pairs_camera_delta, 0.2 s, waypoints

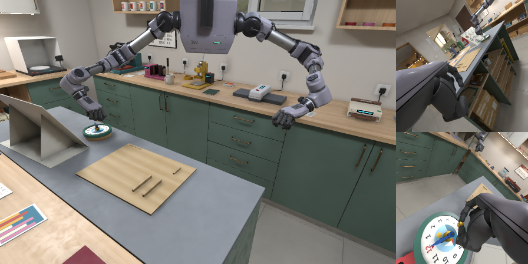R -522 -54 1140, -2 89 46, 95 16 -27, 1, tips 15 34 108, 22 55 109, 5 45 63, -12 43 56, -28 40 50. L 367 -15 988, -35 87 34, 90 20 39, 10, tips 15 -29 108, 22 -64 109, 5 -44 74, -11 -40 66, -27 -38 59. Base. Camera 1453, 2 -89 -46

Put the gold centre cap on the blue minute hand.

R: position x=-13 y=+5 z=+8 rotation rx=+0.3 ry=+0.2 rz=+0.7 grip=-1 thumb thumb_x=+2 thumb_y=+4 thumb_z=-1 index index_x=+0 index_y=-3 index_z=-1 middle middle_x=+0 middle_y=+0 middle_z=+0 ring ring_x=+0 ring_y=-1 ring_z=+0 little little_x=+0 little_y=-1 little_z=+1 | L: position x=+0 y=+0 z=+0 grip=+1 thumb thumb_x=+0 thumb_y=+0 thumb_z=+0 index index_x=+0 index_y=+1 index_z=+0 middle middle_x=+0 middle_y=+0 middle_z=+0 ring ring_x=+0 ring_y=+1 ring_z=+0 little little_x=+0 little_y=+0 little_z=+0 | base forward=+0 left=+0 turn_left=+0.0
